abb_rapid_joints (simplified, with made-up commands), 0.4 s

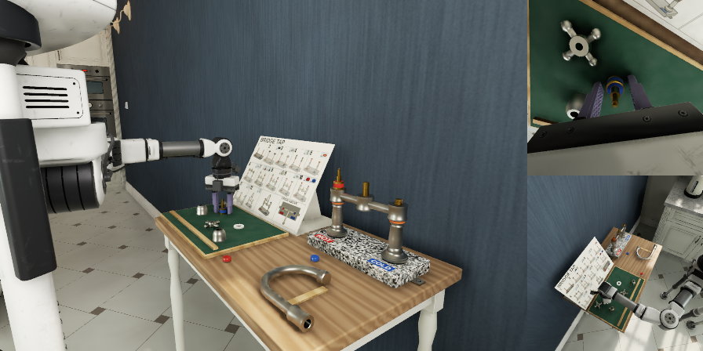R joints -57 91 92 86 89 89 136, 796 145 26, -1 0 -100, 26 -97 -1, 42. Torso joints 536. Base. Camera -14 -577 372, 81 55 -20, 56 -83 -1
MoveAbsJ [-57.3,90.7,91.7,85.7,89.3,88.7,136.5], v10, fine, tool0;
g_MoveTo 42.0;
Set_torso [535.8];
Set_base [0.0,0.0,0.0];

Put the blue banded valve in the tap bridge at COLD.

MoveAbsJ [-57.4,90.6,91.6,85.8,89.2,88.6,136.7], v10, fine, tool0;
g_MoveTo 0.0;
